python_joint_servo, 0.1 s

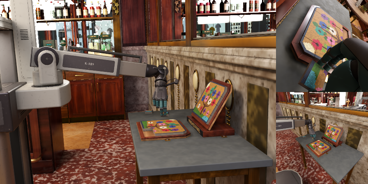R joints -10 79 131 -32 -97 118, 623 -7 47, 0 1 -100, -29 -96 -1, 44, tips 15 16 122, 23 75 123, 6 74 123, -8 28 65, -17 31 57. Torso joints 597. Base. Camera 252 -1477 410, 16 97 -16, 99 -17 -4
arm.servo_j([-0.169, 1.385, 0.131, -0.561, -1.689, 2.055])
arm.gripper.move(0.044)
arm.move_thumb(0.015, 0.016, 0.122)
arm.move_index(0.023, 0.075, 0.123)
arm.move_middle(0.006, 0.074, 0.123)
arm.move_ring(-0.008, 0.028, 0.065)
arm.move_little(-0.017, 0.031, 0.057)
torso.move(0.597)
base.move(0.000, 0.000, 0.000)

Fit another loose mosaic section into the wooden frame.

arm.servo_j([-0.132, 1.394, 0.104, -0.614, -1.506, 1.790])
arm.gripper.move(0.029)
arm.move_thumb(0.016, 0.035, 0.119)
arm.move_index(0.023, 0.067, 0.122)
arm.move_middle(0.006, 0.065, 0.120)
arm.move_ring(-0.008, 0.028, 0.064)
